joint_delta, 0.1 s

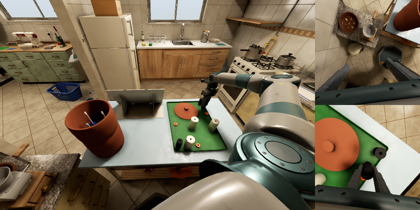R joints 76 79 -97 71 -86 70 -6, 489 -735 70, 0 0 -100, -5 -100 0, 35. L joints 13 122 9 114 128 -96 25, 367 481 501, 0 0 -100, 0 -100 0, 128. Torso joints 819. Base. Head -31 43. Camera 125 -44 690, 63 -37 -68, -51 -86 0

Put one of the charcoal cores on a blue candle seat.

R561526538541474597519465 L501500500500500500500500 B500500500
